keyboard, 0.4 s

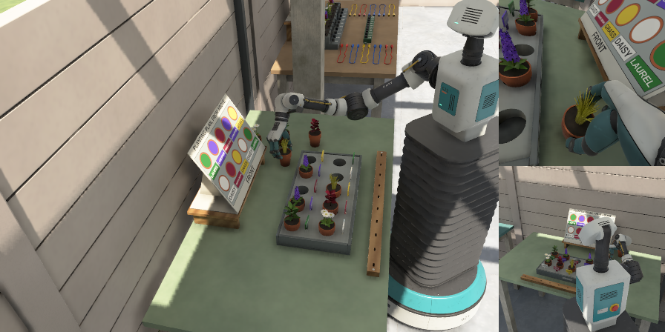R 43 1145 1560, 23 94 -24, -71 0 -70, 54, tips 15 8 124, 24 77 126, 7 77 126, -10 41 66, -21 39 59. Base. Camera 1161, -6 61 79, 100 9 0

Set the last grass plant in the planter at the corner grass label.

> d1 r5 x16 thumb 1 10 -1 index -1 -6 0 middle 0 -6 0 ring 0 0 -5 little 0 1 -4
